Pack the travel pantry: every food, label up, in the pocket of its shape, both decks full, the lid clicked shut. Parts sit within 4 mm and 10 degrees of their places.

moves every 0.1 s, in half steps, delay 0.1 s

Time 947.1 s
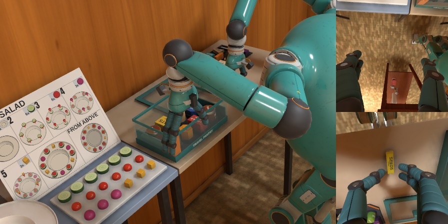C533 R539727627494600496427493432029t500476646i512522646m488522646e579627680 L493676489501600499567500574126t500575645i512426647m488426647e552651461

hold
R501512502
R502524503
R501528502
R500524500t500505500i500496500m500497500
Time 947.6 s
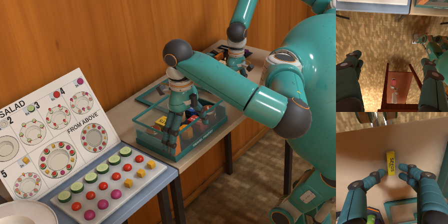C533 R539730628494600496427493432029t500476646i512522646m488522646e579629680 L493676489501600499567500574126t500575645i512426647m488426647e552651461

R500520500i500490500m500490500
R502514499t500506500i500495500
Rt500506500i500495500m500496500
R500502500t500505500i500496500m500496500
Rt500504498i500496499m500497499
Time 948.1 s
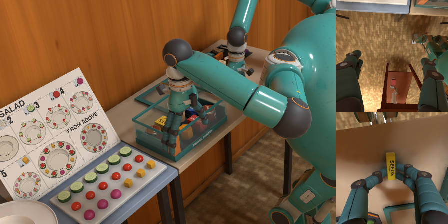C533 R539734628494600496427493432016t500482646i512516647m488515647e577632680 L493676489501600499567500574126t500575645i512426647m488426647e552651461

Rt500511495i500490496m500490496
Rt500517492i500486494m500486494
Rt500515493i500488495m500488495
R501496502t500516493i500488495m500487495
R499480507t500517493i500487495
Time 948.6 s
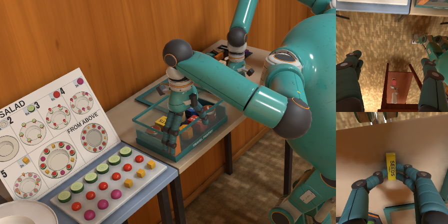C533 R539734628494600496427493432013t500484645i512514646m488514646e577632680 L493676489501600499567500574126t500575645i512426647m488426647e552651461

R498464517e525474511
R500452544
R500450573
R500460594500498500500
R500470606
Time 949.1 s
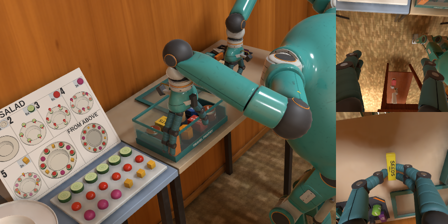C533 R539723640494600495427493432012t500484645i512514646m488514646e586627687 L493676488501600499567500574126t500575645i512426647m488426647e552651461

R500480610502498499500
R500486610502496499500e556510537
R500490610e555514536
R499494608500498500500e545518530
R500496610
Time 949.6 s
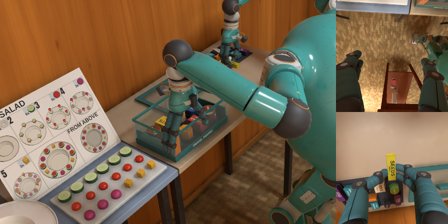C533 R538718670494600495429492430012t500484645i512514646m488514646e603630700 L493676488501600500567500574126t500575645i512426647m488426647e552651461

R502504609502498499500
R500506610502496499500
R500506610
R499508608503498501500e511522512
R499512608503498501500e505522509
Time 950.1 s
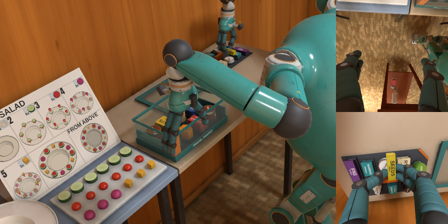C533 R538719700494600495431492428012t500484645i512514646m488514646e612637707 L493676489501600499567500574126t500575645i512426647m488426647e552651461

R501514607502498499500e495526507
R501518607502498499500
R501524603502496499500
R500528594
R500528569501498502500
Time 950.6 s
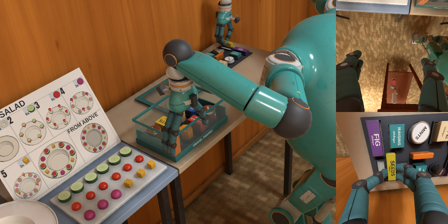C533 R538724729495600495433493426012t500484645i512514646m488514646e610646709 L493676489501600499567500574126t500575645i512426647m488426647e552651461

R501528543
R500516521
hold
hold
hold
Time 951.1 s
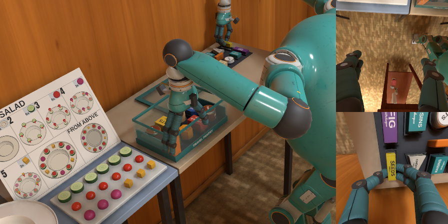C533 R537728738494600495434492426012t500484645i512514646m488514646e607653709 L493676489501600499567500574126t500575645i512426647m488426647e552651461

hold
R499504498
R498506497
R498508497
R498510497
R499510498
